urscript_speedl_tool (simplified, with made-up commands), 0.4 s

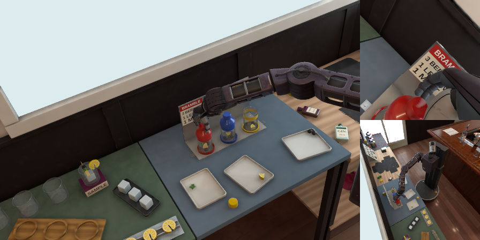R -40 845 946, 0 100 0, -51 0 86, 42, tips 12 12 104, 20 66 105, 6 67 105, -8 34 55, -18 33 50. Base. Camera 966, -9 64 76, 99 14 0

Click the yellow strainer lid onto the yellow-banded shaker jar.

speedl(in_tool([-0.003, 0.001, -0.056, 0.00, 0.00, 0.00]), a=5)
rq_move(137)
set_thumb([-0.001, 0.006, 0.000])
set_index([0.000, -0.002, 0.000])
set_middle([0.000, -0.007, 0.000])
set_ring([0.000, 0.000, 0.000])
set_little([0.000, 0.000, 0.000])
set_base([0.000, 0.000, 0.000])
